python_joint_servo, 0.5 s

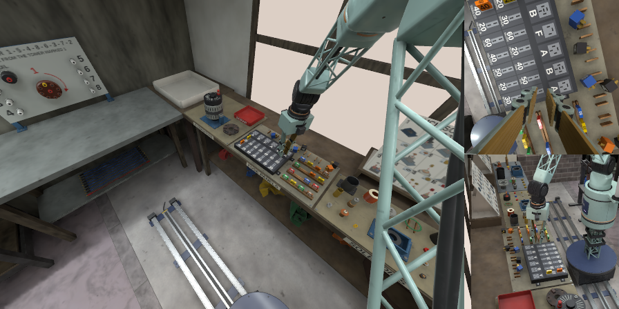R joints -38 42 100 1 36 -28, 653 496 74, 0 2 -100, 91 -42 0, 22. Torso joints 155. Base. Camera 35 267 710, 47 48 -74, 71 -70 0
arm.servo_j([-0.667, 0.740, 1.754, 0.022, 0.633, -0.490])
arm.gripper.move(0.022)
torso.move(0.155)
base.move(0.000, 0.000, 0.000)

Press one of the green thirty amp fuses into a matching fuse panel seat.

arm.servo_j([-0.564, 0.730, 1.825, -0.004, 0.582, -0.986])
